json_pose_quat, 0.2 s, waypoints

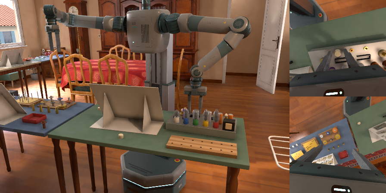R 519 -460 1237, 0 0 -100, 26 97 0, 128. L 222 472 861, 0 0 -100, -23 97 0, 52. Base. Camera 1522 1029 1394, -78 -56 -29, -58 81 -2
{"right": {"position": [0.519, -0.460, 1.237], "rotation": [0.002, -0.131, -0.991, 0.000], "gripper": 0.128}, "left": {"position": [0.222, 0.472, 0.861], "rotation": [0.001, 0.114, -0.994, 0.000], "gripper": 0.052}, "base": [0.000, 0.000, 0.000]}

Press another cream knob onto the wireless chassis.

{"left": {"position": [0.222, 0.472, 0.863]}}
